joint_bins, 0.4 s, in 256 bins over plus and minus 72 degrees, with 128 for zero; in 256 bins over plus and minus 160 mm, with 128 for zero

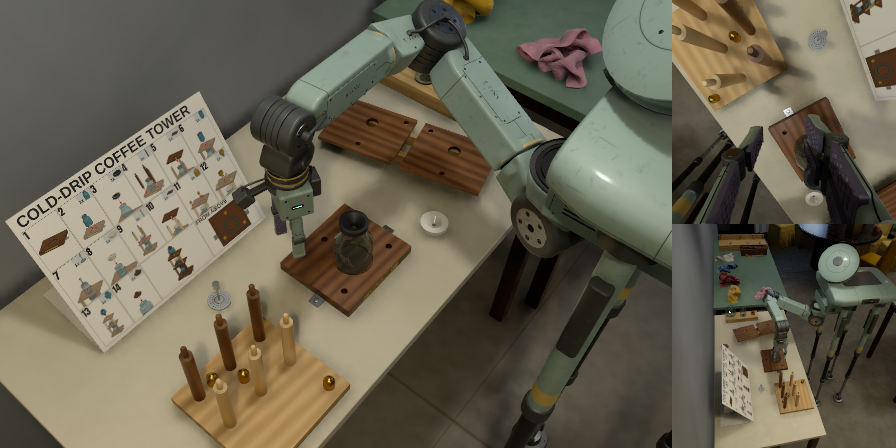R joints 20 111 -74 111 -64 97 35, 546 277 239, -1 0 -100, 87 -49 -1, 44. Torso joints 611. Base. Camera 41 770 1156, 40 -48 -78, -76 -65 0

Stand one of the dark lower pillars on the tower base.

104 128 115 108 122 125 128 93 128 128 128 128
